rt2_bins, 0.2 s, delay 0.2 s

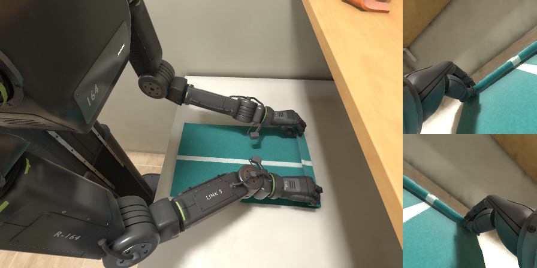R 568 -29 823, 61 7 -79, 79 -2 61, 2, tips 14 33 104, 18 47 106, 4 48 106, -12 44 103, -25 46 93. L 565 165 825, 61 -7 -79, -79 -1 -62, 1, tips 12 -32 104, 17 -46 106, 3 -47 106, -12 -44 103, -25 -46 93. Base. Camera 319 -258 1390, -11 57 -81, 99 12 -5

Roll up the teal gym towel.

0 126 129 130 127 148 134 128 128 128 128 128 128 127 128 130 129 128 130 127 128 130 128 125 128 129 129 147 124 129 128 127 128 128 129 128 128 128 128 128 127 128 128 126 128 128 128 128
